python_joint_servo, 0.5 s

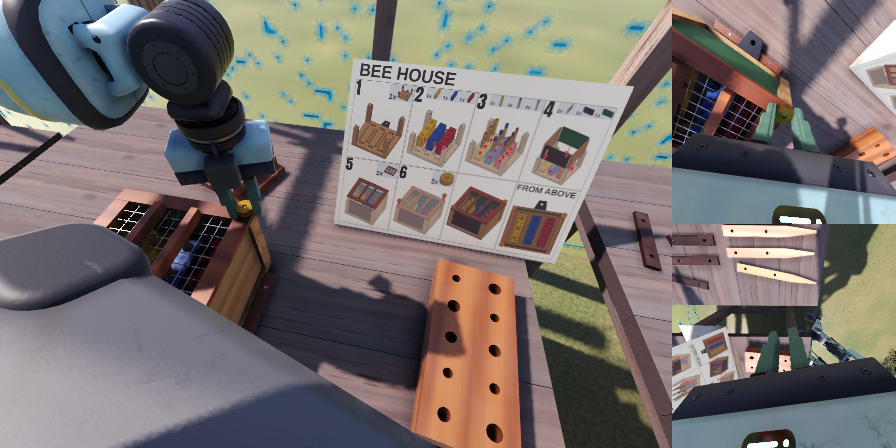R joints 161 64 -108 106 -67 105 101, 440 -366 302, 0 0 -100, -86 -51 0, 14. L joints 136 69 -98 132 100 -91 -77, 376 288 162, 0 -1 -100, 63 -77 1, 23. Torso joints 385. Base. Head 29 51. Camera 189 36 481, 55 30 -78, 48 -88 0
right.servo_j([2.802, 1.121, -1.888, 1.842, -1.175, 1.824, 1.761])
right.gripper.move(0.014)
left.servo_j([2.366, 1.198, -1.705, 2.311, 1.744, -1.596, -1.348])
left.gripper.move(0.023)
torso.move(0.385)
base.move(0.000, 0.000, 0.000)
head.move(0.500, 0.899)

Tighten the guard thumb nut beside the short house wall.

right.servo_j([2.804, 1.120, -1.887, 1.841, -1.174, 1.826, 1.762])
left.servo_j([2.326, 1.203, -1.654, 2.313, 1.736, -1.613, -2.415])
left.gripper.move(0.018)
torso.move(0.384)
